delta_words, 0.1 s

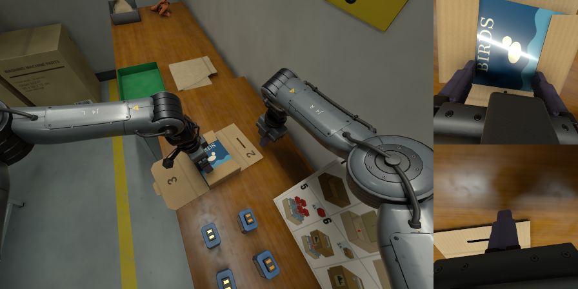R 186 580 390, -5 100 -3, 56 1 -83, 0. L -54 569 312, 21 97 12, 52 0 -85, 93. Base. Head 9 57. Camera 1497, 0 84 55, 100 0 0

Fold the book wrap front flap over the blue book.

R down 21 near 2 cw 2 L down 6 near 1 tipaway 0 close 1 B500500500
